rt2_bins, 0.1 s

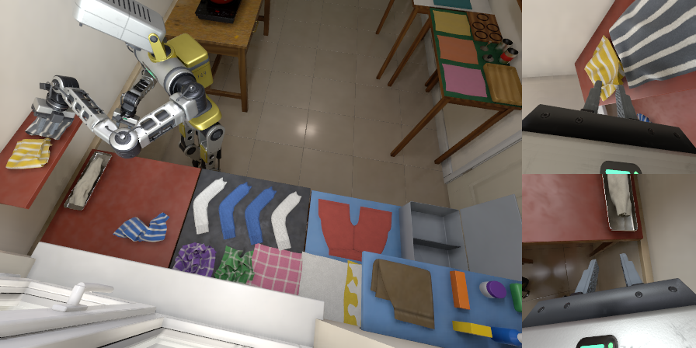R 352 -130 879, 64 0 -77, 59 -64 49, 39. L 549 -28 1191, 77 -8 -64, -63 7 -77, 26. Base. Camera 306 905 1980, -29 -32 -90, -77 64 2

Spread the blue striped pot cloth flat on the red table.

0 128 128 128 128 128 128 163 121 132 133 128 122 126 185 128 128 128
